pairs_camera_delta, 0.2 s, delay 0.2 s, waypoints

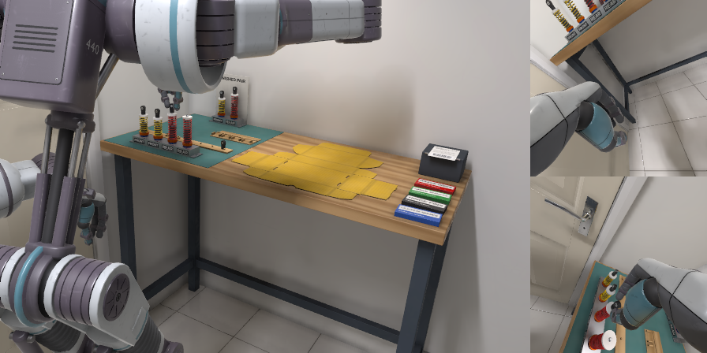R -290 -229 1437, -4 93 37, -73 -28 63, 10, tips 22 37 153, 24 79 155, 9 54 93. L -478 162 1279, -6 93 37, -19 35 -92, 20, tips 22 -38 153, 30 -78 154, 6 -78 154. Base. Camera 1333, 6 -93 -36

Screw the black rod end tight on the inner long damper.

R: position x=-2 y=+1 z=+1 rotation rx=+1.1 ry=-27.6 rz=-9.9 grip=+1 thumb thumb_x=+0 thumb_y=+0 thumb_z=+0 index index_x=+0 index_y=+0 index_z=+0 middle middle_x=+0 middle_y=+0 middle_z=+0 | L: position x=+0 y=+1 z=-1 rotation rx=+0.1 ry=+0.0 rz=-0.1 grip=+1 thumb thumb_x=+0 thumb_y=+0 thumb_z=+0 index index_x=+0 index_y=-1 index_z=+0 middle middle_x=+0 middle_y=+0 middle_z=+0 | base forward=+0 left=+0 turn_left=+0.0
